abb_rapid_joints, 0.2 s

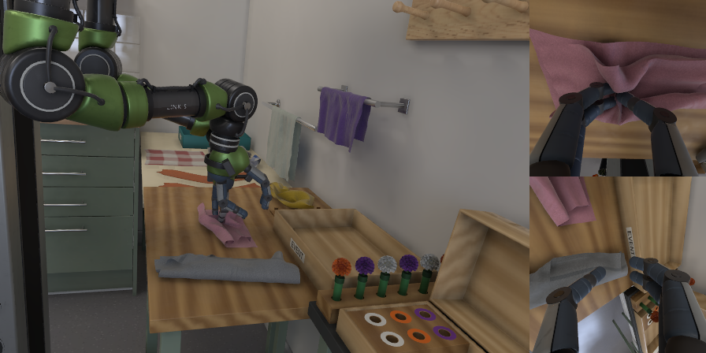R joints -26 -14 107 6 -98 30, 404 -86 137, 54 1 -84, 84 -8 54, 33, tips 0 -26 146, 12 24 147, -12 24 147. L joints -3 -10 83 43 -74 82, 371 130 21, 0 -1 -100, 3 -100 1, 0, tips 0 7 143, 12 -8 145, -12 -8 145. Torso joints 794. Camera 199 -919 455, 25 93 -28, 97 -23 10
T_ROB_R: MoveAbsJ [-26.1,-14.1,106.9,6.0,-97.5,30.3], vmax, fine, tool0;
T_ROB_R: g_MoveTo 32.6;
T_ROB_R: Set_thumb [0.0,-25.5,145.9];
T_ROB_R: Set_index [11.5,24.2,146.7];
T_ROB_R: Set_middle [-11.5,24.2,147.0];
T_ROB_L: MoveAbsJ [-3.4,-10.2,83.2,42.7,-73.7,82.2], vmax, fine, tool0;
T_ROB_L: g_MoveTo 0.0;
T_ROB_L: Set_thumb [0.0,7.0,142.7];
T_ROB_L: Set_index [11.5,-8.4,144.9];
T_ROB_L: Set_middle [-11.5,-7.8,144.6];
Set_torso [794.0];

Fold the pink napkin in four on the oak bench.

T_ROB_R: g_MoveTo 32.7;
T_ROB_R: Set_thumb [0.0,-25.6,145.8];
T_ROB_R: Set_index [11.5,24.3,146.7];
T_ROB_R: Set_middle [-11.5,24.3,146.9];
T_ROB_L: MoveAbsJ [-3.4,-10.8,85.6,42.4,-75.0,83.5], vmax, fine, tool0;
T_ROB_L: Set_thumb [0.0,-4.0,137.5];
T_ROB_L: Set_index [11.5,0.3,141.5];
T_ROB_L: Set_middle [-11.5,0.1,141.4];
